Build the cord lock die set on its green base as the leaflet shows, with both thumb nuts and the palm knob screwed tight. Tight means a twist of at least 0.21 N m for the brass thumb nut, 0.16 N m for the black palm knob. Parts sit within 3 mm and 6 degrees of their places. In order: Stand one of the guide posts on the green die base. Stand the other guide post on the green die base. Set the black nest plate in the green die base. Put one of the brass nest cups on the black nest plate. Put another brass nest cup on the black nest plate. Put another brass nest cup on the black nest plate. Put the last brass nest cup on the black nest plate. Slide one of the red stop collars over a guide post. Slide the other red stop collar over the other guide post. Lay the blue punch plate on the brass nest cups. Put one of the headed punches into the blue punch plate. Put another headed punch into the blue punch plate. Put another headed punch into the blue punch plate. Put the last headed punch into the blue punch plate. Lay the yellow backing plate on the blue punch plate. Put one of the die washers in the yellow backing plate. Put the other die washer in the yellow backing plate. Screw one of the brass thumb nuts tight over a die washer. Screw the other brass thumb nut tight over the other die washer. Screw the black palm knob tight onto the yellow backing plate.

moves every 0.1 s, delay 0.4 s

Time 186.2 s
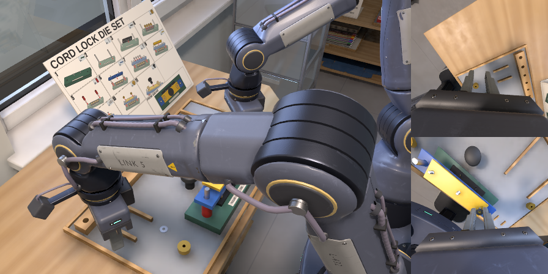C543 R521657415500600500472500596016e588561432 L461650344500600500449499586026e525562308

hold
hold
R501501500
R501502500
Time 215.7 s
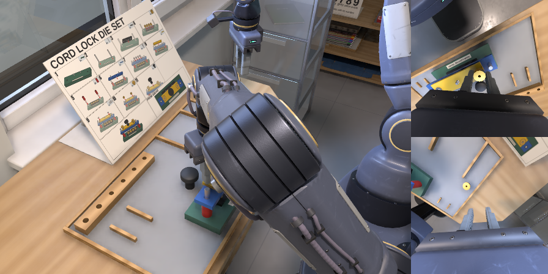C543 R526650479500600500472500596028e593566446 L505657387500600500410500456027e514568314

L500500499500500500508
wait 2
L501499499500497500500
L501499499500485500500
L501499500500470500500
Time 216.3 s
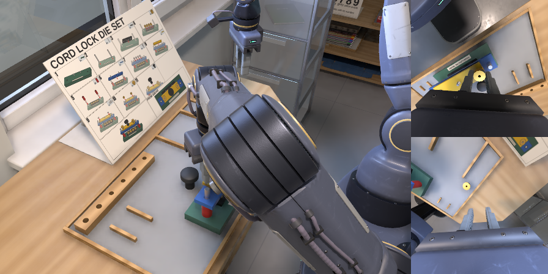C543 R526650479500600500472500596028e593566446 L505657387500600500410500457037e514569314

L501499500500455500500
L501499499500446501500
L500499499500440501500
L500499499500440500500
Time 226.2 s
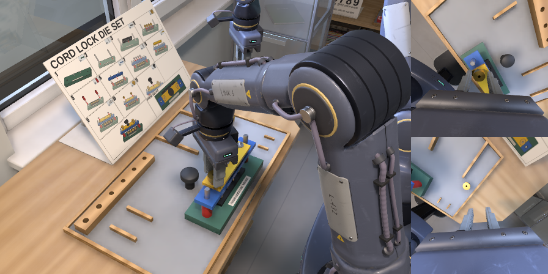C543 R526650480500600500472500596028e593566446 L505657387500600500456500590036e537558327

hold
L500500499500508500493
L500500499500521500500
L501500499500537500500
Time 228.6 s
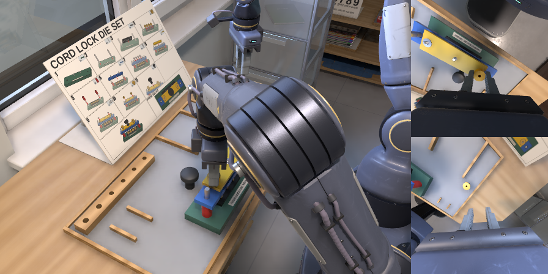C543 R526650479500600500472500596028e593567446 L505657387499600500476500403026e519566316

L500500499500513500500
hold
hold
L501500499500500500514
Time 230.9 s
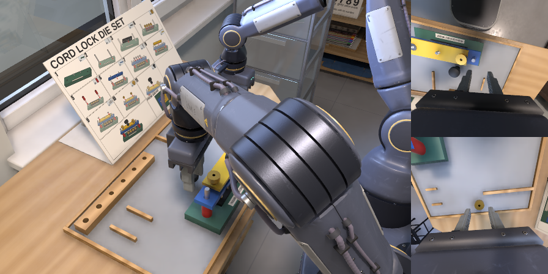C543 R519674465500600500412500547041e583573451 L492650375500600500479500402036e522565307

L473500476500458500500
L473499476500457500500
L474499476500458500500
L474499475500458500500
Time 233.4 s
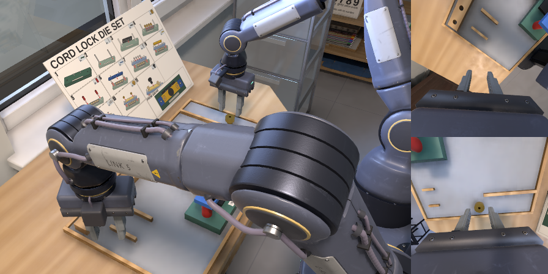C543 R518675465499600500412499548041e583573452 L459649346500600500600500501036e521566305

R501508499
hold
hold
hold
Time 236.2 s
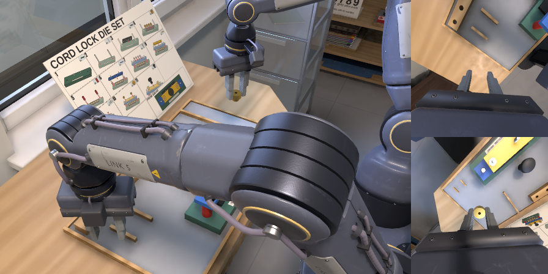C543 R520645439500600500420500440025e596565444 L459649346500600500600500501036e521566305

R503504470499462500500e489505506
R502508480500474500500e489506506
R501511490500488500500
R501510496
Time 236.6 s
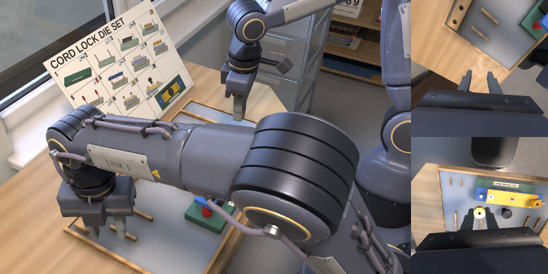C543 R521646421500600500487500401025e593565444 L459649346500600500600500501036e521566305

R502506499
hold
R501500501500500500500
hold
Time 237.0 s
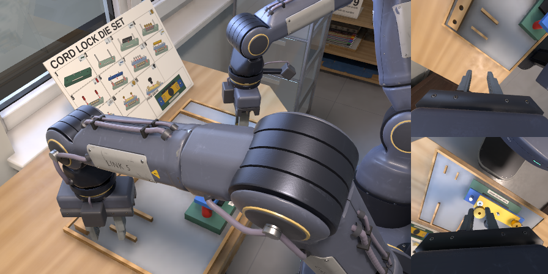C543 R521650415500600500511500401025e590567446 L459650346500600500600500501036e521566305

hold
R501503500
R501507500500499500500
R500510500
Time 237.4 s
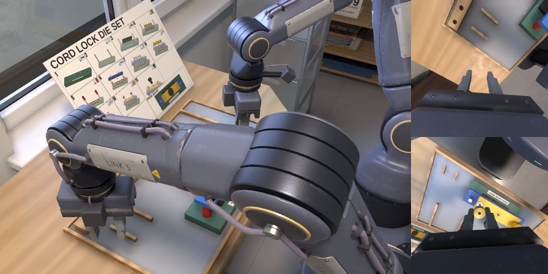C543 R521651416500600500511500401025e590567446 L459649346500600500600500501036e521565305

R500509500
R501507500
R501505500
R501504500
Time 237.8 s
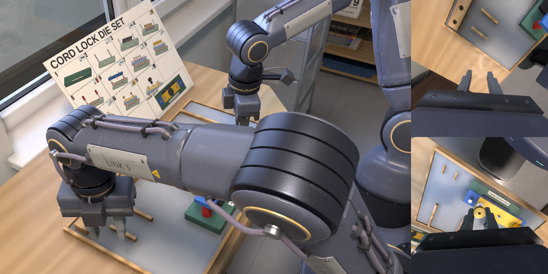C543 R521653416500600500512500401025e588568446 L459649346500600500600500501036e521565305

R501505500
R501506500
hold
hold
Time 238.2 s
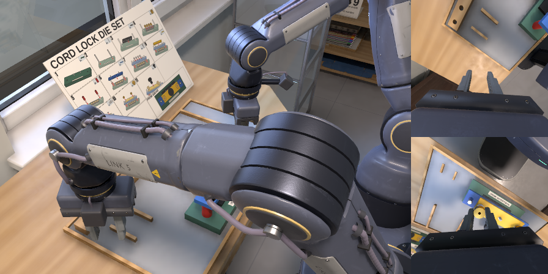C543 R521655416500600500512500401025e587568447 L459649346500600500600500501036e521565305

R501501500
R501497500
R501495500
hold
R501500499
R501504499
R501506500
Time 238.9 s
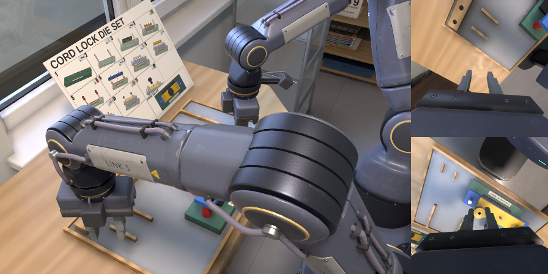C543 R521654416500600500512500401025e588568446 L459650346500600500600500501036e521566305

R501505500
R501506500
hold
hold
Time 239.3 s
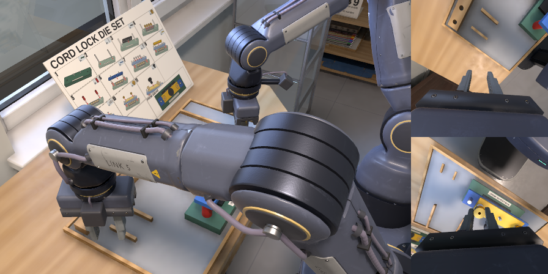C543 R521655415500600500512500401025e587568447 L459649346500600500600500501036e521565305

R501504501
R500502501
R500502500
R500502499
R501502498
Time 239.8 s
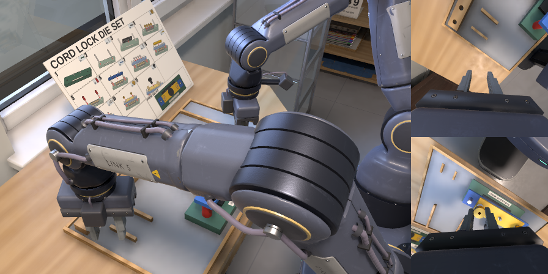C543 R521655415500600500512500401025e587568447 L459650346500600500600500501036e521566305

R502502498
R502502499
R503502500
R503502501
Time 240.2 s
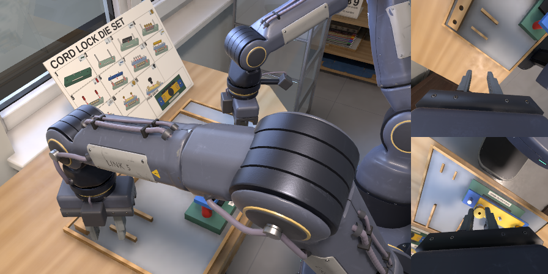C543 R521655415500600500512500401025e587569447 L459649346500600500600500501036e521566305

R502502502
hold
R501502502
R500502502
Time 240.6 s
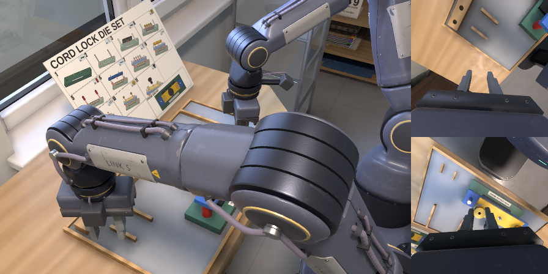C543 R521655415500600500512500401025e588568447 L459649346500600500600500501036e521566305

R499502501
R500502500
R501502499
R501503499
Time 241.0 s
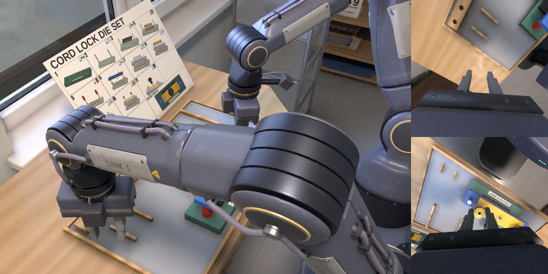C543 R521655416500600500512500401025e588568447 L459649346500600500600500501036e521565305

R502504500
R502505500
hold
R501506500
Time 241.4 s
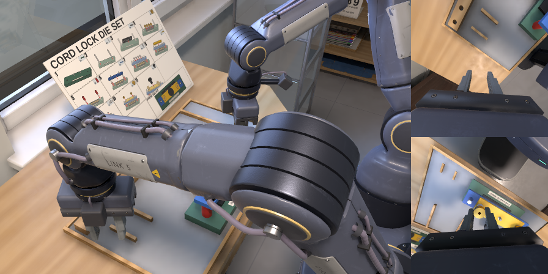C543 R521655416500600500512500401025e587569447 L459649346500600500600500501036e521566305

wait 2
R500504501
R500502501
R499502500
R500502498
R501502497
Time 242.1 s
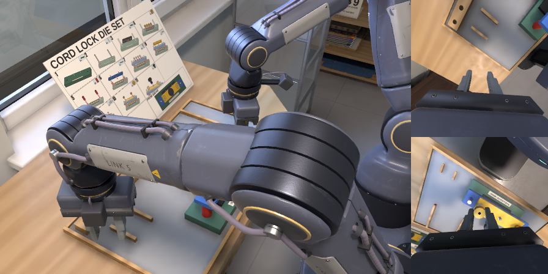C543 R521655415500600500512500401025e587569447 L459649346500600500600500501036e521566305

R503502497
R504502498
R505502500
R504502502
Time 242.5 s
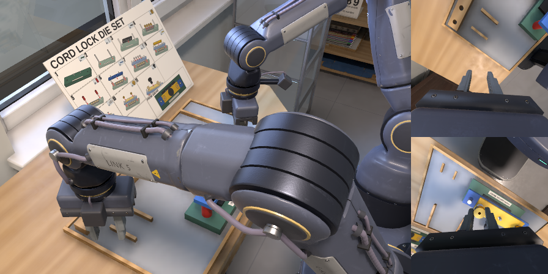C543 R521655415500600500512500401025e587569446 L459649346500600500600500501036e521566305

R503502504
R500502504
R499500503
R498499501
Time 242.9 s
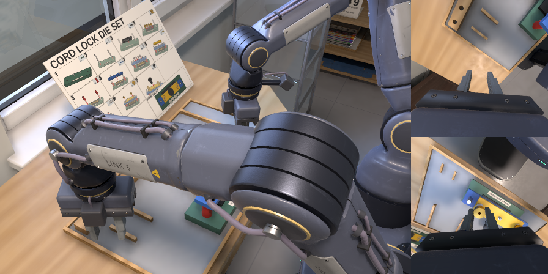C543 R521655415500600500512500401025e588568446 L459649346500600500600500501036e521566305

R498499499
R498499498
R499500497
R501500498
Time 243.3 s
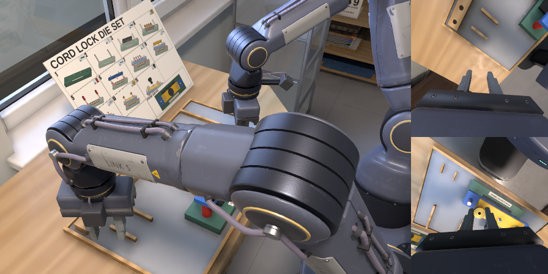C543 R521656416500600500512500401025e587569447 L459649346500600500600500501036e521566305

R503501499
R502501500
R501501500
hold
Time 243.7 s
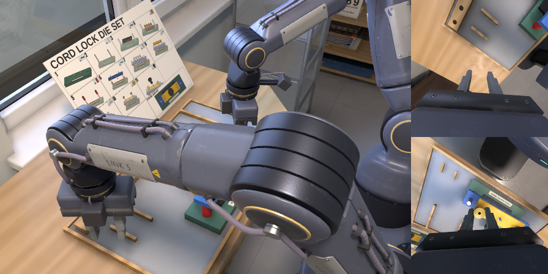C543 R521656416501600500512500401025e587569447 L459649346500600500600500501036e521565305

hold
R501500500500514501500
R501500500500529501500
R501500500501544500500
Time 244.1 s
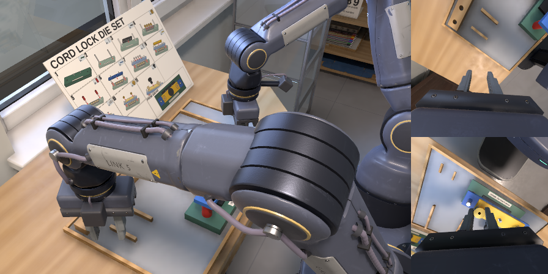C543 R521656415500600500512500401025e587569447 L459649346500600500600500501036e521565305

R501500500500554500500
R501500500500559500500
R501500500501560500500
R501500500501561500500
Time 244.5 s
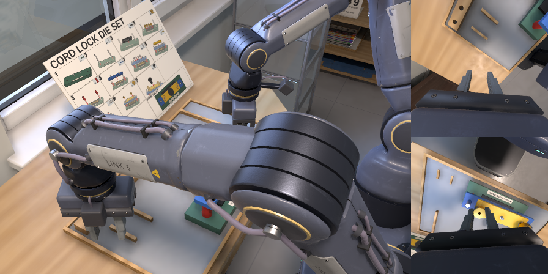C543 R521656415500600499484500401025e587567445 L459649346500600500600500501036e521565305

R501500500500560500500
R501500500500562500500
R501500500500561500500
R501500500500560500500
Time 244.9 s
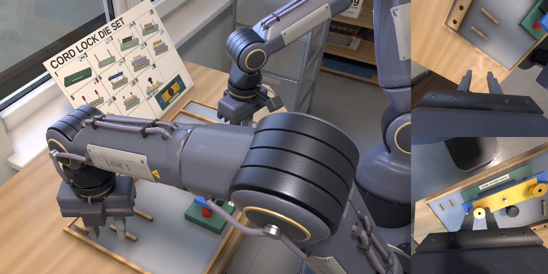C543 R521656415500600500415500448025e588564440 L459649346500600500600500501036e521566305

R501500500500561500500
R501500500500561500500
R502500500500561500500
R501500500500561500500
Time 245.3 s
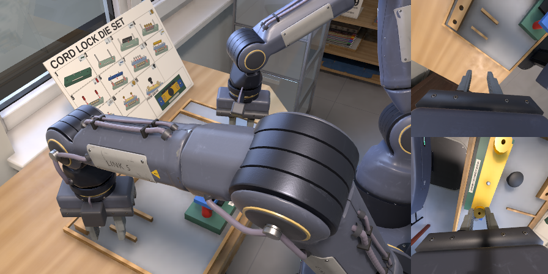C543 R521656415500600500406500534025e589562435 L459649346500600500600500501036e521566305

R501500500500561500500
R501500500499561500500
R501500500500561500500
R501501500500560500500
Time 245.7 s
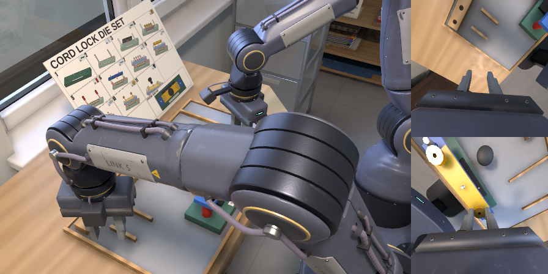C543 R521656415500600500467500594025e589561431 L459650346500600500600500501036e521566305

R501501500500560500500
R501500500500561500500
R501500500500561501500
R502501500500561501500
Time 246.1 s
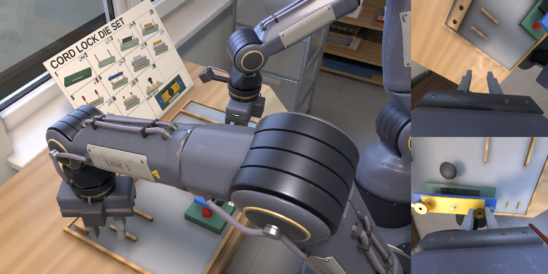C543 R521657415500600500553500585025e589559426 L459649346500600500600500501036e521565305

R501501500500560500500
R501501500500561500500
R501501500500561500500
R501501500500561500500
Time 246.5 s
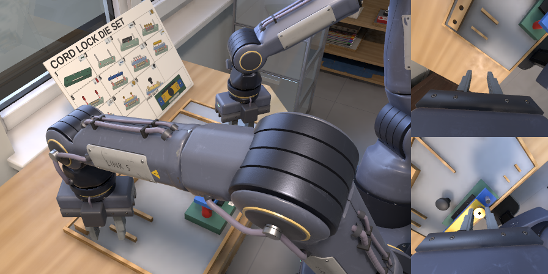C543 R521657415500600500599500512025e589558421 L459650346500600500600500501036e521566305

R501501500500558500500
R501501500500549500500
R502501500500537500500e498499484
R501501500500521500500
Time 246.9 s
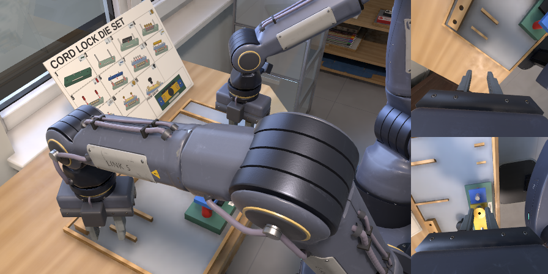C543 R521657415500600500571500430025e588557416 L459649346500600500600500501036e521566305

R501501500500507500500
R501501500500501500500
hold
R501501500500500500514
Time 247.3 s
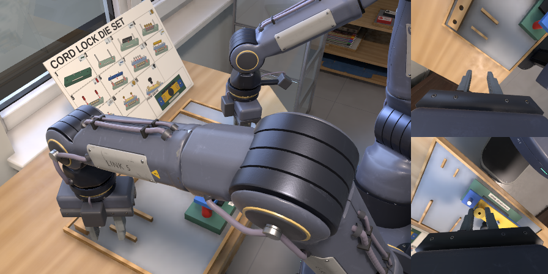C543 R521657415500600500514500401025e588557410 L459650346500600500600500501036e521566305

R501501500500500500510
hold
hold
hold
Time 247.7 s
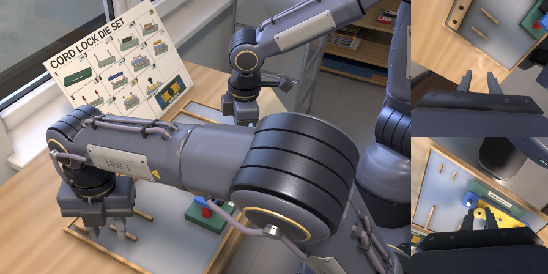C543 R521657415500600500511500401025e588557410 L459649346500600500600500501036e521566305

hold
R502499500500497501500
R502499500500486501500
R501499500500472500500
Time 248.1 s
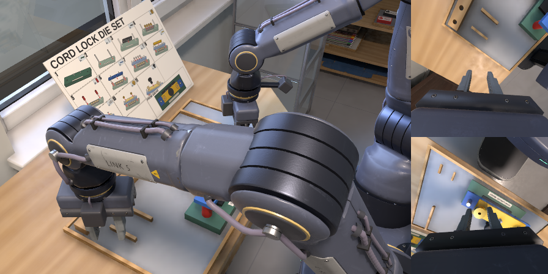C543 R521657415500600500511500401035e587557410 L459650346500600500600500501036e521566305

R501500501500457500500
R501500501500446500500
R501499500500440500500
R501499500500439500500
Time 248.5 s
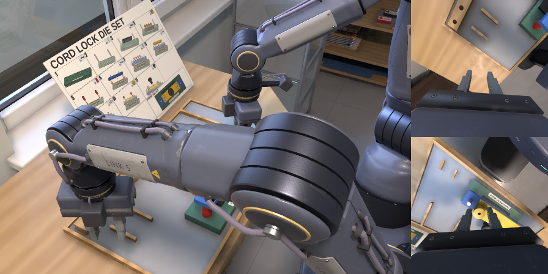C543 R521657415500600500532500405035e588557411 L459649346500600500600500501036e521565305

R501499500500439500500
R501499500500439500500
R501499500500439500500
R501499500500440500500
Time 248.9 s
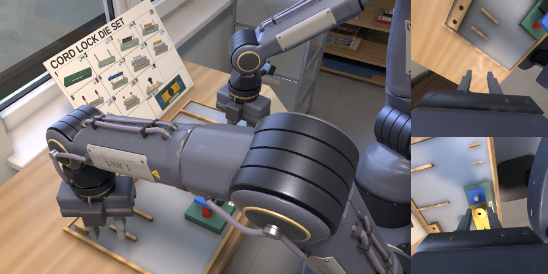C543 R521657416500600500592500460035e588557418 L459649346500600500600500501036e521565305

R501500500500439500500
R501500500500439500500
R501500500500439500500
R501499500500439500500
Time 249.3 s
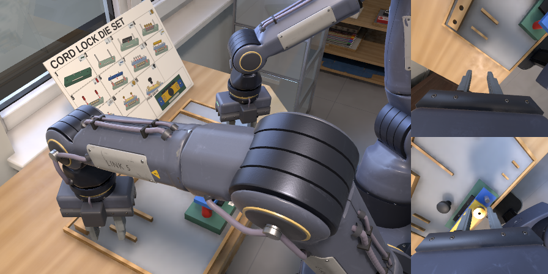C543 R521657416500600500589500546035e589558423 L459649346500600500600500501036e521565305

R501499500500440500500
R501499500500439500500
R501500500500439500500
R501500500500440500500
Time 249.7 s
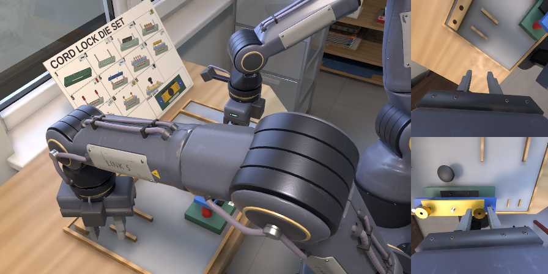C543 R521657416500600500520500598035e589560428 L459649346500600500600500501036e521565305

R501500500500439500500
R501499500500439500500
R501499500500440500500
R501499500500440500500
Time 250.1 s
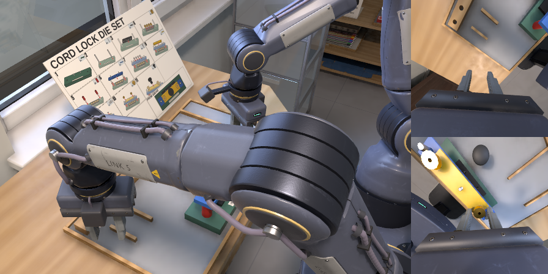C543 R521657416500600500436500577035e589561433 L459649346500600500600500501036e521565305

R501499500500440500500
R501499500500440500500
R501500500500439500500
R501500500500440501500
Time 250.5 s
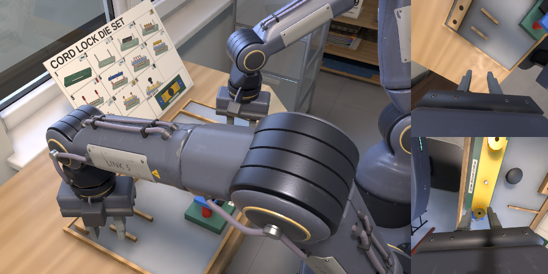C543 R521657416500600500400500498035e588563437 L459649346500600500600500501036e521565305

R501500500500440501500
R501499500500442500500
R501499500500450500500
R501499500500463500493
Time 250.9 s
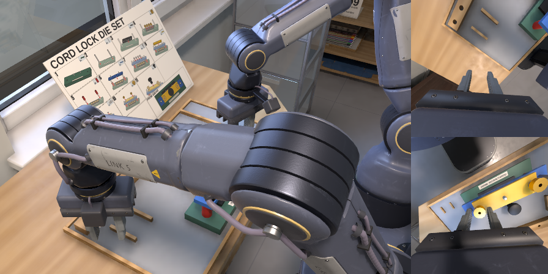C543 R521657416500600500438500421035e588566442 L459650346500600500600500501036e521565305

R501500500500479500500
R501500500500493500493
R501499499500499500493
R501499499500500500493
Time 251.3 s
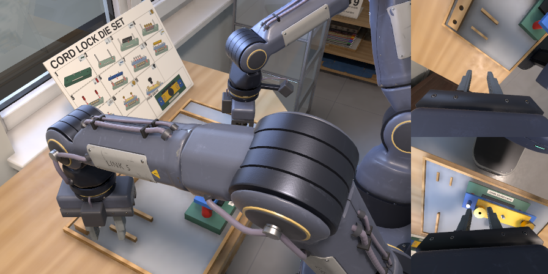C543 R521657416500600500505500400035e587568446 L459649346500600500600500501036e521565305

hold
R501499500500503500493
R501499500500514500493
R501499500500528500500
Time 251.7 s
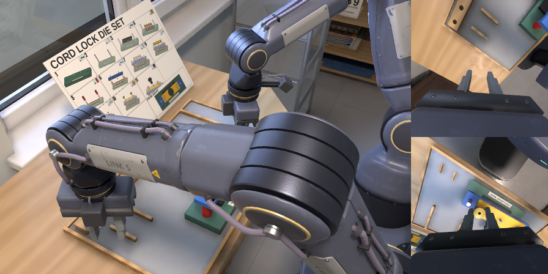C543 R521657415500600500512500401026e587568446 L459649346500600500600500501036e521565305

R501499500500543500500
R501499500500554500500
R501499500500559500500
R502499500500560501500
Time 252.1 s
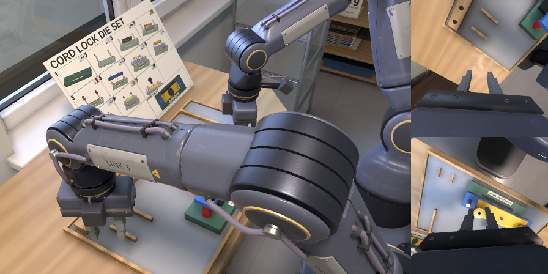C543 R521657415500600500492500400026e587568445 L459649346500600500600500501036e521565305

R502499500500560501500
R501500500500562500500
R501499500500561500500
R502499500500560500500
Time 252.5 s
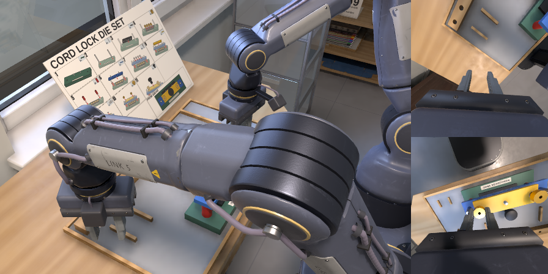C543 R521657415500600500421500438025e588565440 L459650346500600500600500501036e521565305

R502499500500561500500
R501500500500561500500
R501500500500560500500
R501500500500561500500
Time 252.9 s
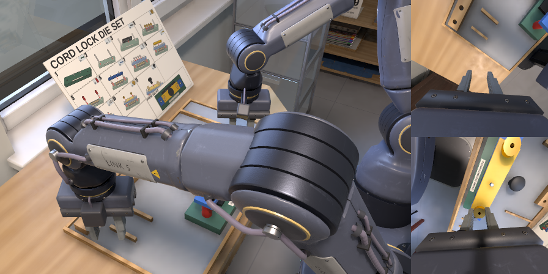C543 R521657415500600500403500524025e589563436 L459650346500600500600500501036e521565305

R501499500500562500500
R501499500500561500500
R501500500500561500500
R501500500500561500500
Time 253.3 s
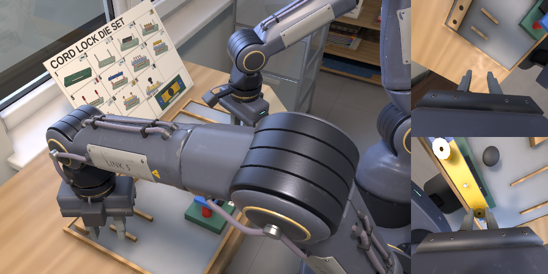C543 R521657415500600500457500590025e589561431 L459649346500600500600500501036e521565305

R501500500500562500500
R501500500500561500500
R501500500500560500500
R501500500500560500500
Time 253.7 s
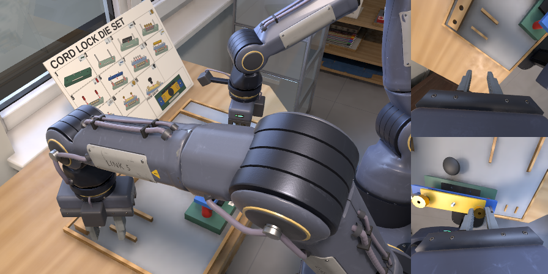C543 R521657416500600500544500590025e589559427 L459649346500600500600500501036e521565305

R501500500500561500500
R502500500500560500500
R502500500500560500500
R501500500500562500500
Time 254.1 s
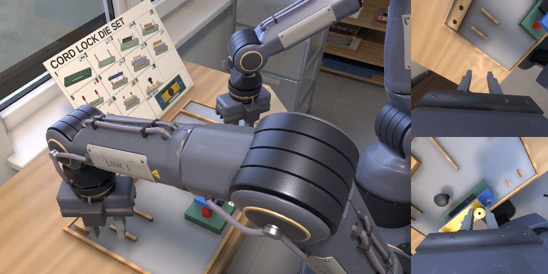C543 R521657416500600500597500522025e589558422 L459649346500600500600500501036e521565305

R501500500500562500500
R501500500500558500500
R501500500500549500500
R501500500500537500500e497499483
